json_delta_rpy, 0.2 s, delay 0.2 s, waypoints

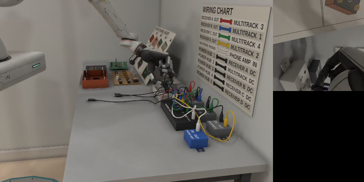R 653 380 54, 29 -69 -66, 93 37 3, 0, tips 24 54 154, 27 80 158, 9 64 88, -14 61 80, -31 60 72. Base. Camera 754 -726 422, -20 92 -34, 98 21 0

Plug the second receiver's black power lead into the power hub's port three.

{"arm": {"position": {"x": -3.5, "y": -2.8, "z": -10.0}, "rotation": {"roll": -0.2, "pitch": 0.3, "yaw": 0.0}, "thumb": {"thumb_x": 6.0, "thumb_y": 28.0, "thumb_z": -17.0}, "index": {"index_x": 5.2, "index_y": -29.4, "index_z": -21.0}, "middle": {"middle_x": 0.0, "middle_y": 0.0, "middle_z": 1.0}, "ring": {"ring_x": -0.2, "ring_y": 0.3, "ring_z": 0.0}, "little": {"little_x": 1.0, "little_y": 0.0, "little_z": 1.0}}, "base": {"forward": -0.2, "left": 0.4, "turn_left": 0.0}}
